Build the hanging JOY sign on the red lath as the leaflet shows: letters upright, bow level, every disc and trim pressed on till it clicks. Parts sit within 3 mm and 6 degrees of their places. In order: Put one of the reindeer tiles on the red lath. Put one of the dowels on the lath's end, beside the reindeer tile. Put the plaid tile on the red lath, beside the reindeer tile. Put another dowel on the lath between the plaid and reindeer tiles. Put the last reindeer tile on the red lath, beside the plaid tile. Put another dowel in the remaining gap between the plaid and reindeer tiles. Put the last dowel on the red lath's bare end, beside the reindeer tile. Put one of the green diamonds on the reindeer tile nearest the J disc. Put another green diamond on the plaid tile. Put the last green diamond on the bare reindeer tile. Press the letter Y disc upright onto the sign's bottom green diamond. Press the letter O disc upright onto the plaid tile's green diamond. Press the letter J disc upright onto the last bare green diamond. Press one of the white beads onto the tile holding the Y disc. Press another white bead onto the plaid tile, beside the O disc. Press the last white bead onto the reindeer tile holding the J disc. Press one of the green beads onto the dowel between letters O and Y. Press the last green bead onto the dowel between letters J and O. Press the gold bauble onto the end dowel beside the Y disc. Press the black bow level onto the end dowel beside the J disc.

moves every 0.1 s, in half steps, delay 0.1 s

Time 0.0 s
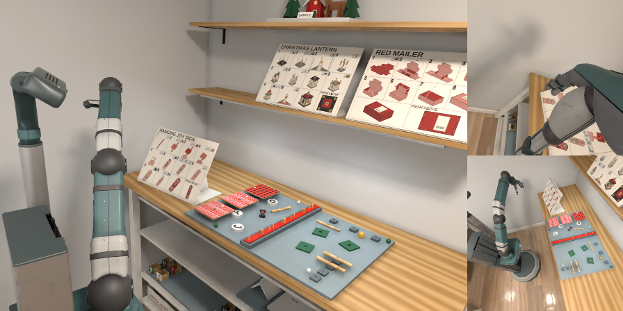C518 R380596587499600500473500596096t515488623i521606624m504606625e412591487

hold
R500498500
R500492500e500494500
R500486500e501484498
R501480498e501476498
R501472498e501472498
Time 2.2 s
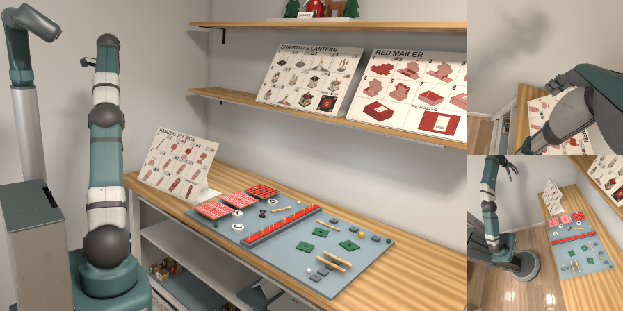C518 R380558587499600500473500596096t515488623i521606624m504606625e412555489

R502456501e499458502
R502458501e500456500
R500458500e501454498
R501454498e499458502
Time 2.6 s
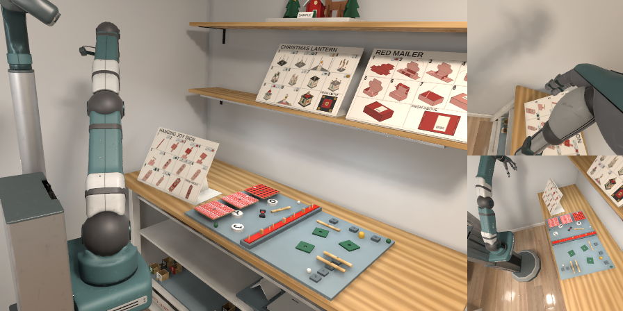C518 R380549587499600500473500596096t515488623i521606624m504606625e412546489

R500454500e499458502
R500458500e501454498
R500458500e502452496
R501454498e500456500
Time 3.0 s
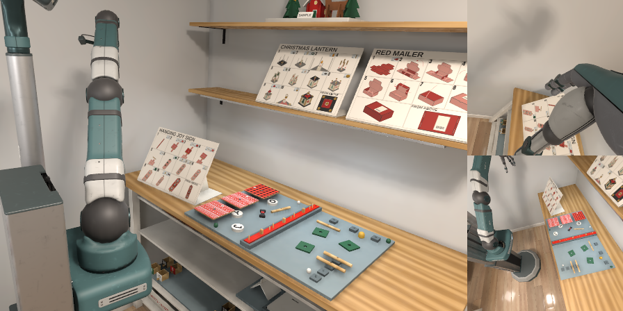C518 R380540587499600500473500596096t515488623i521606624m504606625e412536489

R500456500e500456500
R500456500e499458502
R500458500e500456500
R501454498e500456500
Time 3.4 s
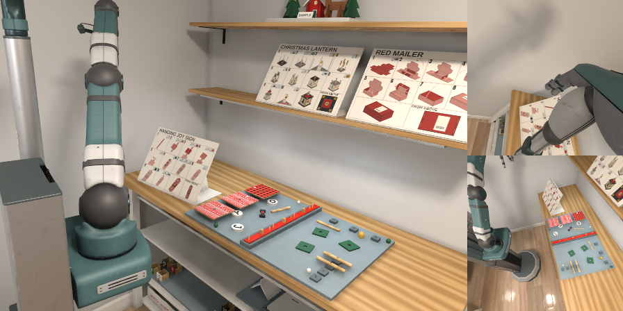C518 R380530587499600500473500596096t515488623i521606624m504606625e412528490

R501454498e500456500
R500458500e501456498
R500460500e501454498
R500456500e499458502
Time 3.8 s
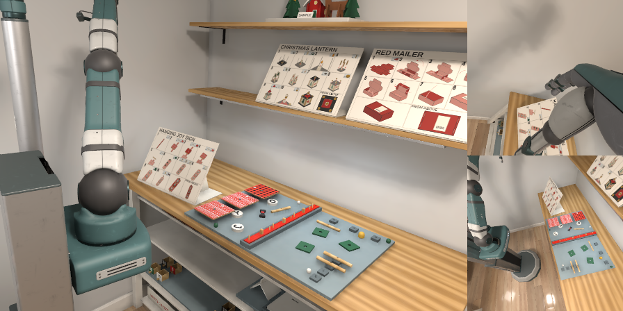C518 R380521587499600500473500596096t515488623i521606624m504606625e412518489

R501454498e500456500
R500456500e500456500
R500456500e501454498
R500456500e501454498
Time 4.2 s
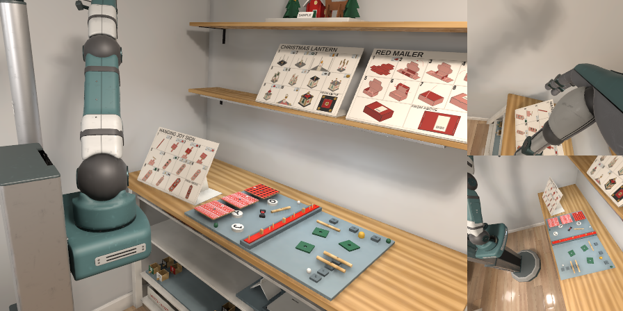C518 R380512587499600500473500596096t515488623i521606624m504606625e412509489

R501454498e500456500
R501456498e500458500
R500458500e500458500
R500462500e503452495
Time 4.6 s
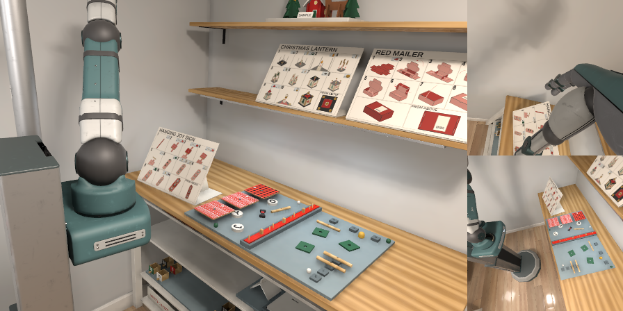C518 R380503587499600500473500596096t515488623i521606624m504606625e412500489

R500466500e504446486
R501472498e504452486
R501480498e503470495
R502488501e500488500
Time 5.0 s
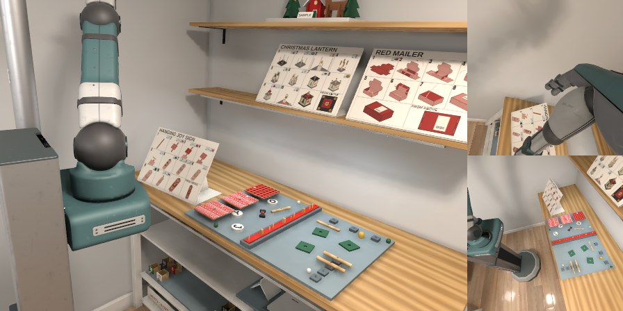C518 R380497587499600500473500596096t515488623i521606624m504606625e412491487

hold
R500498500
hold
hold
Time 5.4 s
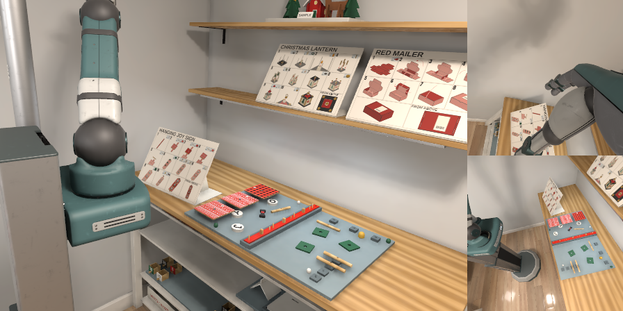C518 R380496587499600500473500596096t515488623i521606624m504606625e412491487

hold
E500503
E502521
E504550
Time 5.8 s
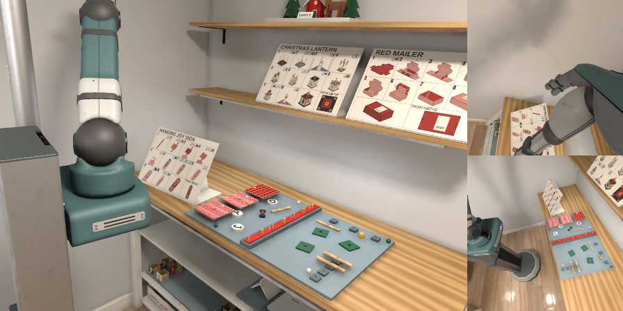C518 R380496587499600500473500596096t515488623i521606624m504606625e412491487

E506577
E506587
E505573
hold
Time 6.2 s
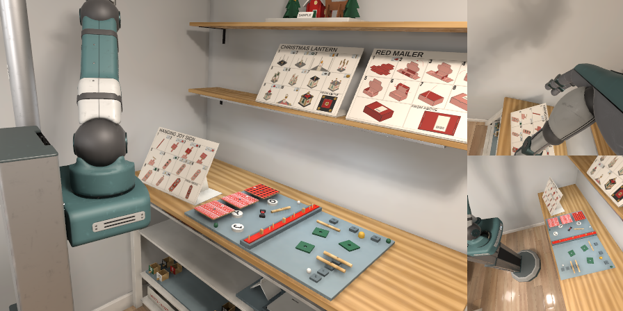C518 R380496587499600500473500596096t515488623i521606624m504606625e412491487

hold
hold
hold
hold
hold
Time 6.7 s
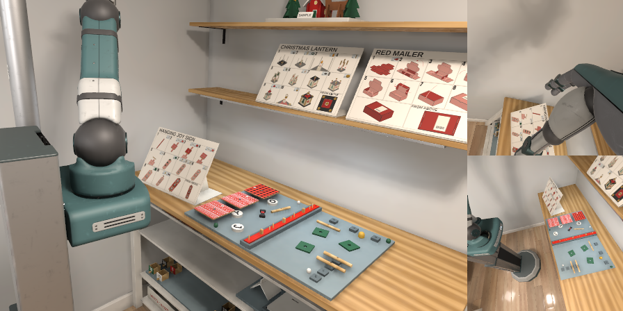C518 R380496587499600500473500596096t515488623i521606624m504606625e412491487

hold
R544526497498508499500
R585554495496514498500
R609568487494518499500
R610568485494520499500
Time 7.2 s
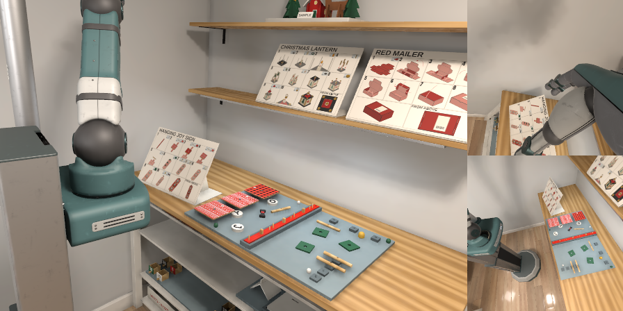C518 R393505586500600497481503598096t515488623i521606624m504606625e418484478

R606570484494520499500
R605572483494518499500
R606570475494518499500
R606570470494520499500
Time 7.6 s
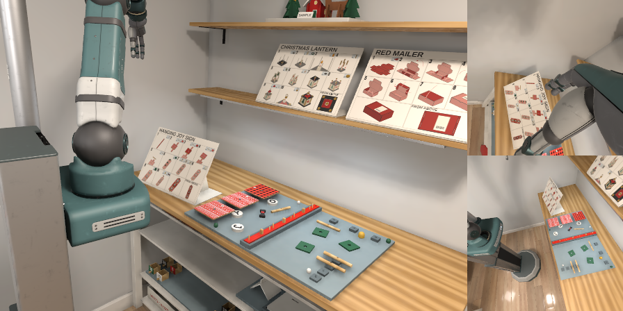C518 R414520582500600493495507600096t515488623i521606624m504606625e425479469

R603570468494520499500
R601572468494520499500
R599572462492520498500
R600572456491520500500
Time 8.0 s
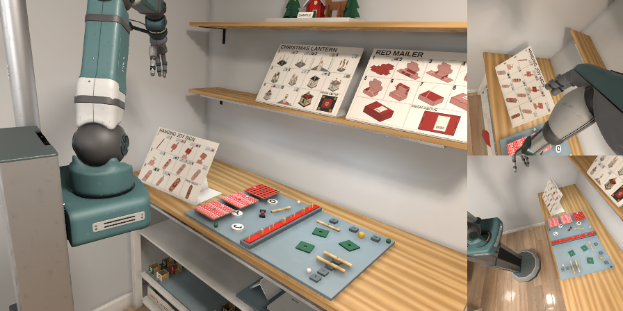C518 R434535574498599488510512599096t515488623i521606624m504606625e429477463

R597572452494520499500
R594574451494520499500
R591576447493520501500
R588576443493520501500
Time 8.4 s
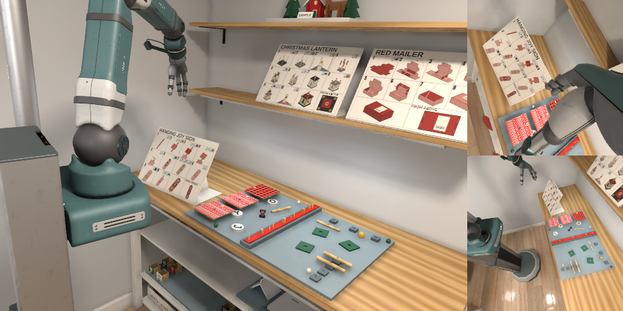C518 R452550564495599484524517596096t515488623i521606624m504606625e432476460

R587576438493520501500
R584576435493520501500
R580576433493520501500
R577578431493522501500
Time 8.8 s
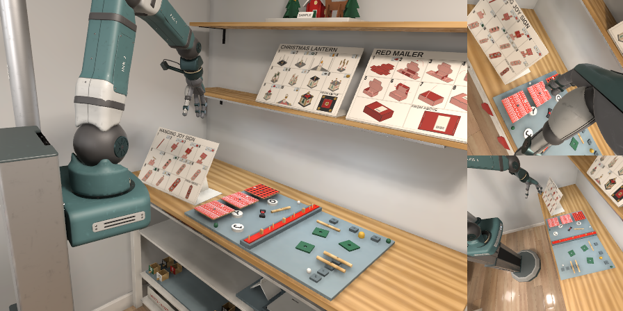C518 R468566551491598480537522590096t515488623i521606624m504606625e435476458

R572580426494522504500
R570580423494522504500
R564580420494522504500
R561582418494522504500
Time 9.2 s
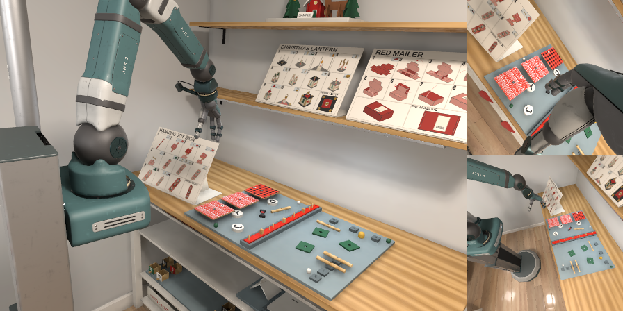C518 R481583536485596478551527582096t515488623i521606624m504606625e439477459

R557582417494520504500
R553576421494520504500
R533550447
R516520477
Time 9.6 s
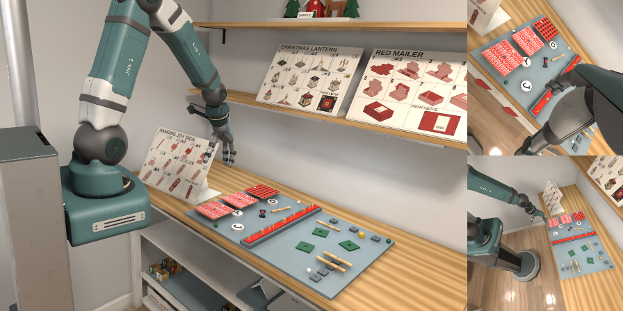C518 R490598522480595476560531573096t515488623i521606624m504606625e445479461

R505502494500500500500
hold
R503498499500500500500 B501500499
B507500489
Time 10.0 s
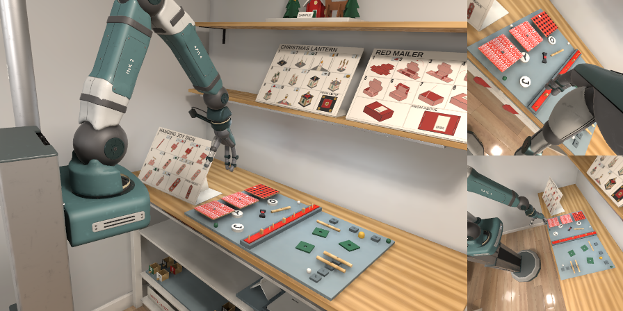C518 R491598521480595476561531573096t515488623i521606624m504606625e445479461

B518500472
B529499456
B532499452
B526499460
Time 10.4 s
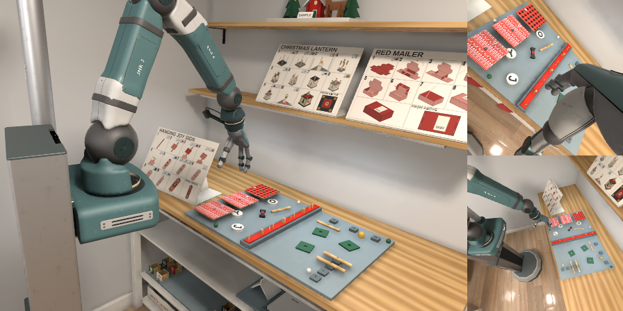C518 R509598519478595478568531567096t515488623i521606624m504606625e457479463

B514500478
hold
hold
hold
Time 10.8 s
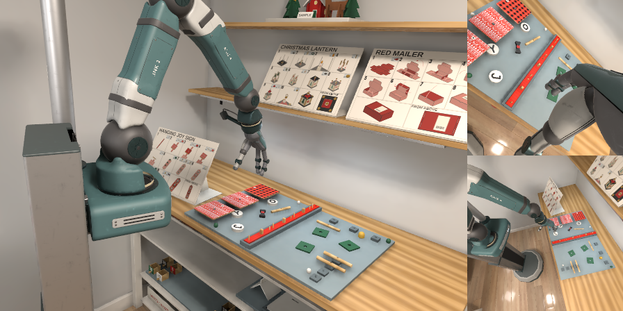C518 R514597516477595479570531564096t515488623i521606624m504606625e461479463

R504502501
hold
hold
hold
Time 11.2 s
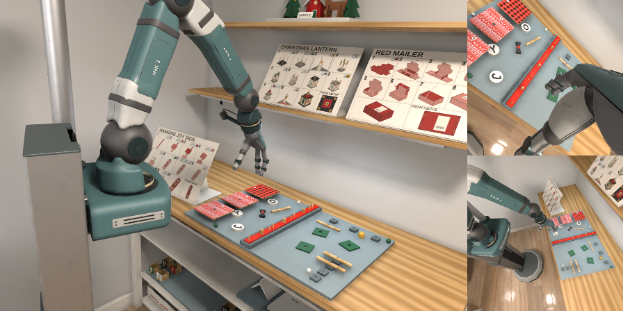C518 R514598517477595479570531564096t515488623i521606624m504606625e461479463

B505500507
B515500523
B526501541
R502502505 B535502556
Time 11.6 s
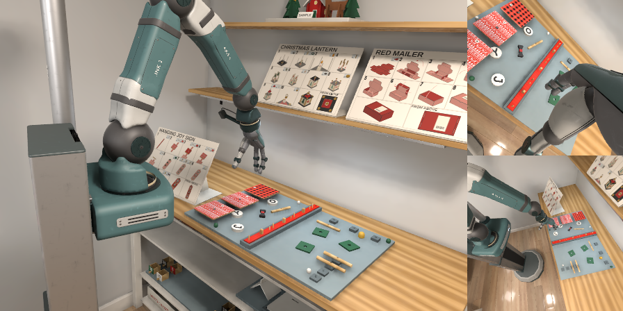C518 R514598524478595478566531568096t515488623i521606624m504606625e464479468

B541502563
B542502563
R500500500 B538502559
B531501549
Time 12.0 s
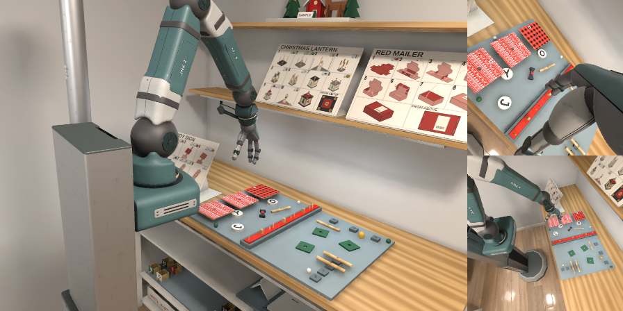C518 R511598548482595474553531579096t515488623i521606624m504606625e471479483

B520501530
hold
R501498496
hold
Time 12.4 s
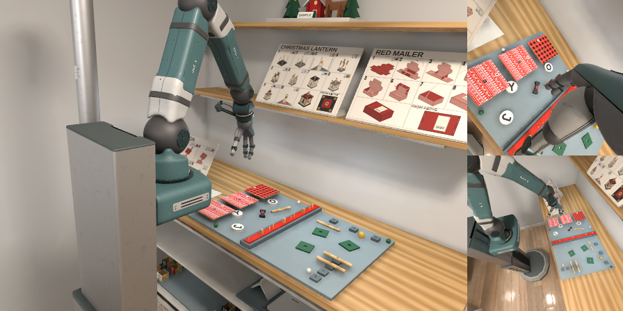C518 R509598555484595473549531582096t515488623i521606624m504606625e473479488

hold
hold
B502500500
B512500500
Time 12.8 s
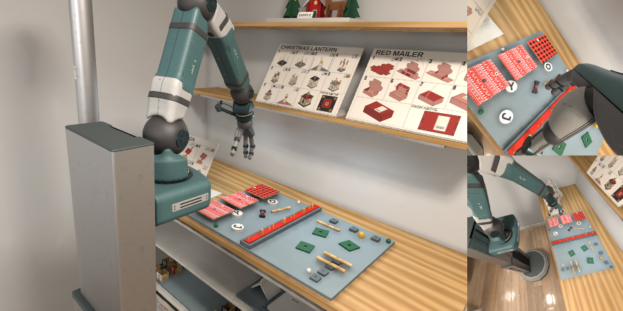C518 R509598555484595473549531581096t515488623i521606624m504606625e473479488

B526500500
B535500499
B533500497
B520500497
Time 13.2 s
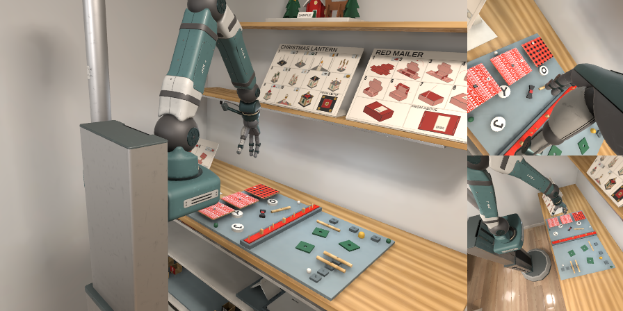C518 R518598565484595473549532581096t515488623i521606624m504606625e482479497

hold
hold
hold
hold
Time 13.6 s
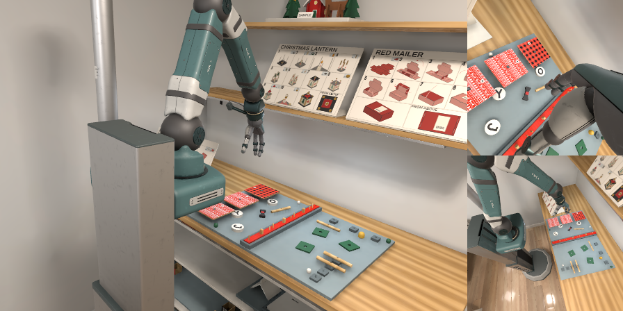C518 R519597564484595473549531581096t515488623i521606624m504606625e483479498

hold
hold
hold
hold
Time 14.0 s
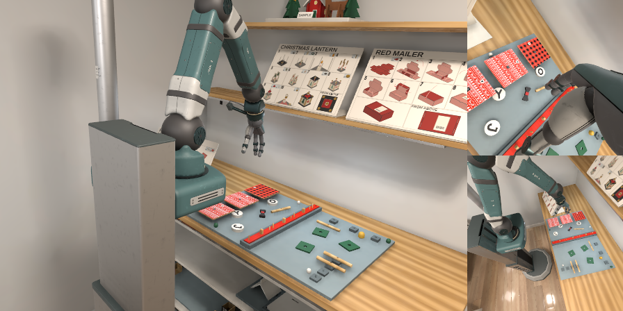C518 R519598564484595473549531581096t515488623i521606624m504606625e483479498

hold
Ri500501500
Rt500496498i500506497m500503498
Rt497487494i500514492m500510494
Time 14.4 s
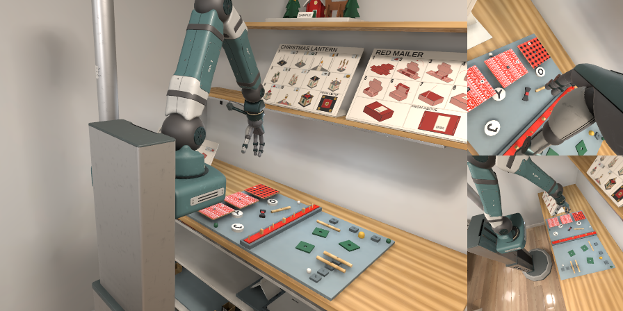C518 R519598565484595473549531581096t515487623i521606624m504607625e483479498

Rt500480488i500521486m500517489
Rt499481487i500520485m500518488
Rt499488490i500513488m500513490
Rt501495494i500506494m500508493
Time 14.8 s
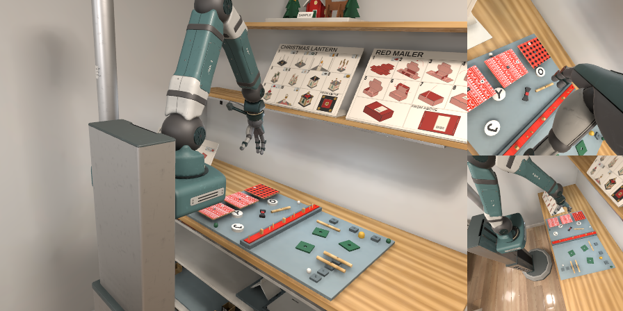C518 R519598565484595473549531581096t514466610i521628609m504626612e483479498

Rt501498496
hold
R508498489500504500500t500505504i500494505m500495504
R535492456500514500500t500504505
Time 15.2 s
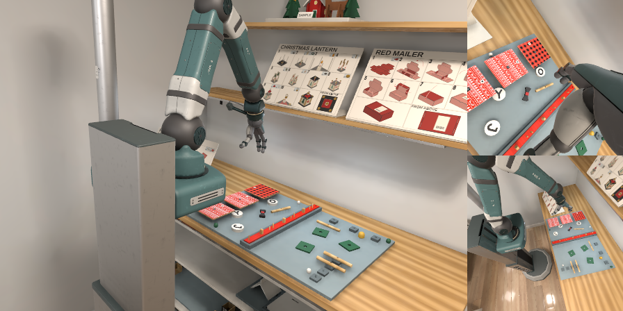C518 R519598564484595473550531581096t515465607i521629609m504629609e483479497

R563488424500526500500i500494505m500495504
R575490406500532500500t500502503i500495504m500496504
R579496401500534500500t500503503m500496504
R580502402500534500500t500504502
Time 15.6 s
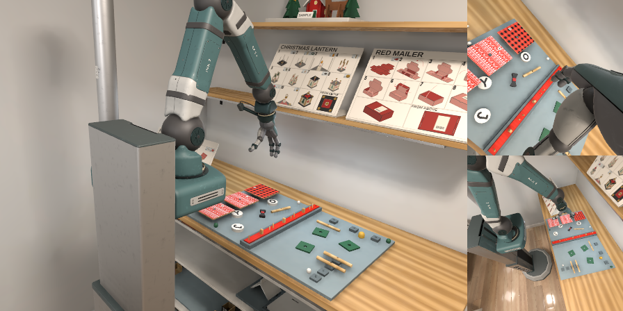C518 R532596548478595478566531569096t515470613i521621615m504623615e483477490

R581508401498534499500t500504501
R583512399498534499500t500502500i500497501m500498500
R581514398500534500500t500497499i500499500m500499500
R581518398500534500500t500500501i500499500
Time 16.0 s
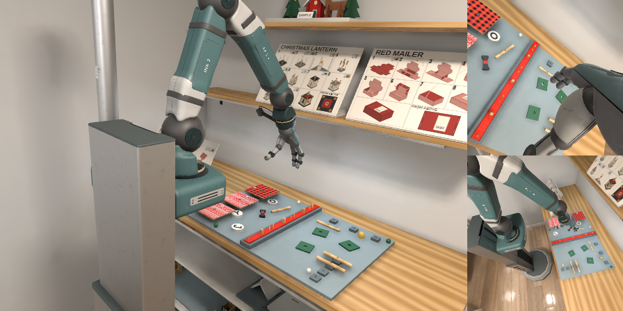C518 R548598529473595484580531551096t515472613i521619616m504620616e488477486

R578526398498534499500t500505503i500494503m500497501
R578534398498532499500t501515507i500488505m500493502
R574546405498530499500t500497498i500503499m500501500
R563566417498524499500t500496498m500504499
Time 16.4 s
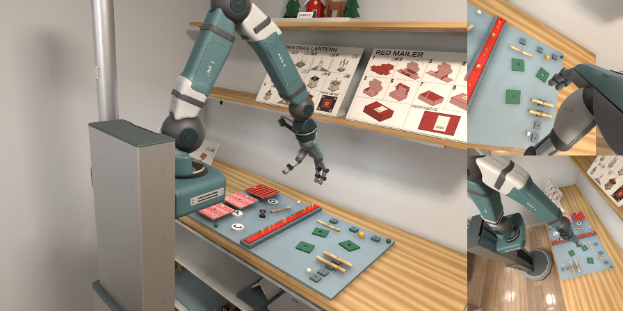C518 R562605511470595490590531531096t515479618i521612619m504616618e498480484

R547572436498518499500
R526548462
hold
hold
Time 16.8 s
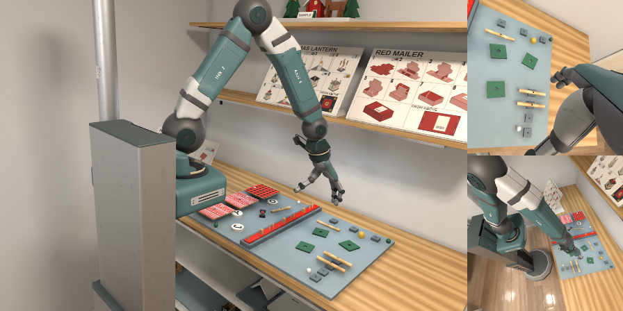C518 R569614503469595492592532524096t515474615i521620615m504621616e508485483

hold
hold
hold
R501500498
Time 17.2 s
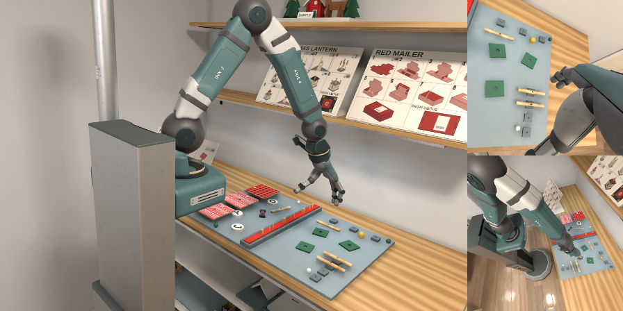C518 R569614503470595492592531524096t515474615i521620615m504621616e508484483

R501500498
hold
hold
hold
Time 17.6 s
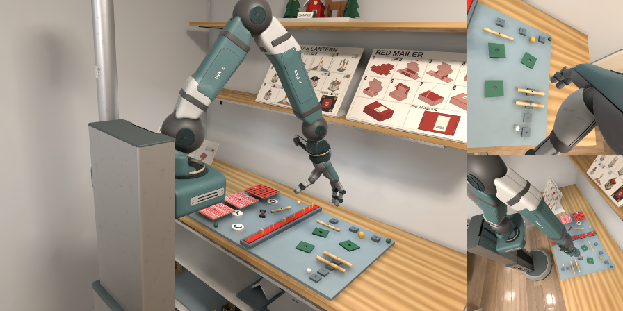C518 R569614502470595492592531524096t515474615i521620615m504621616e508485483

R541490526500498500500
R582484550500494500500
R605486566500492500500
R607494567500492500500
